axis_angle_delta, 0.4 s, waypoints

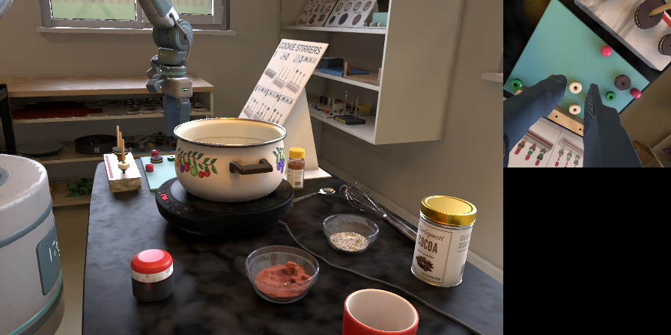R 428 413 117, -3 5 -100, -38 92 6, 29. Base. Camera 284 -710 397, 29 90 -32, 95 -30 2

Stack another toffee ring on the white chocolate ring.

position: 7.6 -0.8 -5.0; rotation: -0.08 -0.05 -1.00 14.8
base: 0.0 0.0 0.0
